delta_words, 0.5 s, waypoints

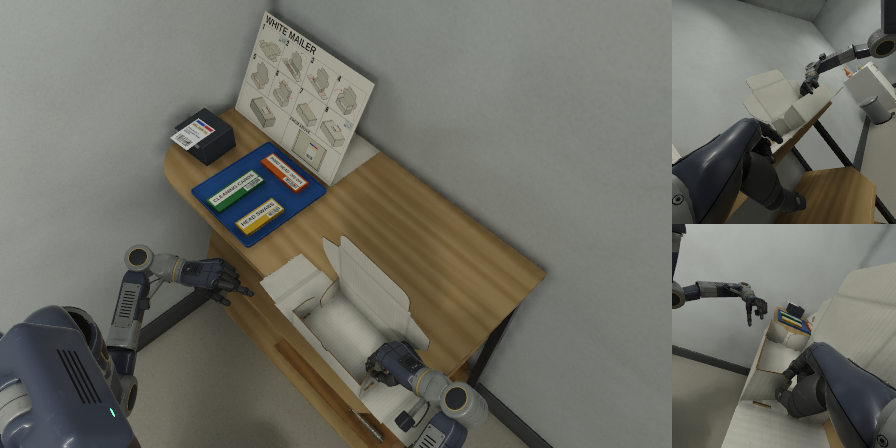R 75 1134 461, -41 89 18, -47 -38 80, 0, tips 14 41 122, 17 53 125, 7 45 63, -10 43 57, -22 41 51. L -234 1179 659, 71 69 -15, -68 72 15, 55, tips 15 1 124, 14 -95 125, 6 -43 74, -10 -41 66, -22 -40 59. Base. Camera 2019, 0 80 60, 100 0 0

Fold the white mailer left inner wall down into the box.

R left 4 down 20 away 2 tipnear 1 tipleft 2 open 1t505528486i506469482m500500501r500500500l500500500 L right 30 down 55 away 25 tipnear 3 ccw 1 tipright 12 close 1t500500500m500500500r500500499l500500500 B500500500
